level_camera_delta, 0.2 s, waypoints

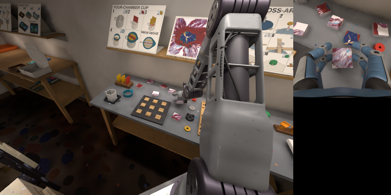R 253 567 675, -1 73 68, 100 0 2, 50, tips 18 -33 146, 18 33 146, -18 35 147, -18 -35 147. Base. Head -20 40. Camera 625, 0 64 77, 100 0 0

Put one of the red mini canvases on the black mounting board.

R410474473500513502503t500499500i500500500m500499500r500503500 B500500500
